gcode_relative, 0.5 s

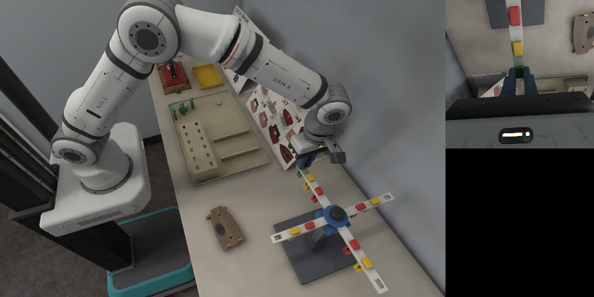R 626 -214 244, -1 1 -100, -100 -1 1, 13. Base. Camera 305 -519 811, 16 60 -78, 95 -31 -4

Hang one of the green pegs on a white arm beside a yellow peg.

G91 G1 X0.5 Y0.1 Z-0.9 A0.0 B0.0 C-0.5 S27.8
